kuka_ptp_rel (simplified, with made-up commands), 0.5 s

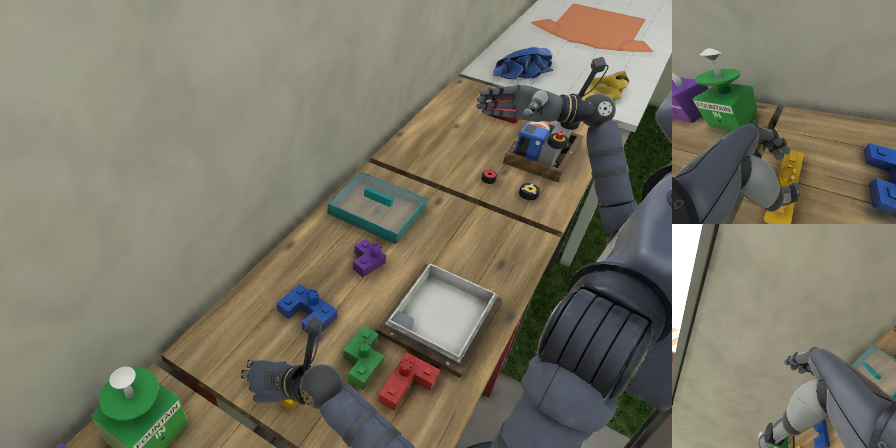R joints 7 22 37 123 93 -72 60, 459 -287 468, 21 97 12, 98 -20 -8, 96, tips 15 -12 123, 21 106 124, 4 106 125, -13 107 122, -28 104 102. L joints -3 26 2 100 21 -48 57, 546 336 82, 37 -44 -82, -76 -65 0, 42, tips 15 -18 124, 24 -76 125, 6 -75 125, -10 -40 66, -21 -39 60. Torso joints 791. Base. Camera 50 727 1054, 48 -56 -67, -75 -67 2

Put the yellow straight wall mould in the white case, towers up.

L: PTP_REL {A1 -0.19, A2 -1.09, A3 -0.79, A4 -4.11, A5 -0.39, A6 4.30, A7 -1.14}
L: GRIP(28.9)
L: SET_thumb({thumb_x 0.1, thumb_y -5.1, thumb_z -0.1})
L: SET_index({index_x 0.0, index_y 3.1, index_z 0.0})
L: SET_middle({middle_x -0.4, middle_y 5.1, middle_z -0.2})
L: SET_ring({ring_x 0.1, ring_y -0.1, ring_z 1.2})
L: SET_little({little_x 0.3, little_y 0.0, little_z -0.1})
